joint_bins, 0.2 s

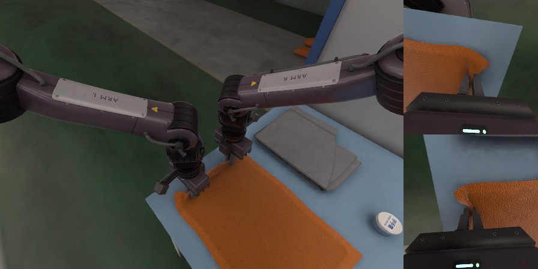R joints 106 14 -128 86 -60 19 27, 508 -96 15, -4 -4 -100, -72 -69 6, 8. L joints 103 17 -118 107 -61 7 132, 396 29 15, -4 -5 -100, 72 69 -6, 7. Torso joints 689. Base. Head 0 49. Camera 133 1 578, 66 0 -75, 0 -100 0

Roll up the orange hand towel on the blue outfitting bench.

130 129 129 130 127 128 128 17 130 125 131 129 124 131 132 18 128 128 128 128 128 128
